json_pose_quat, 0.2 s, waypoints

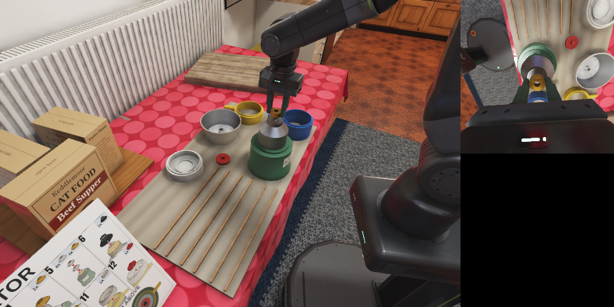R 422 -226 249, 0 0 -100, 93 -36 0, 33. Base. Camera 458 432 687, 11 -71 -69, -99 -15 0
{"arm": {"position": [0.422, -0.226, 0.249], "rotation": [0.000, -0.825, -0.565, -0.002], "gripper": 0.033}, "base": [0.000, 0.000, 0.000]}

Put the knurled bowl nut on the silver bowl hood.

{"arm": {"position": [0.422, -0.225, 0.242], "gripper": 0.000}}
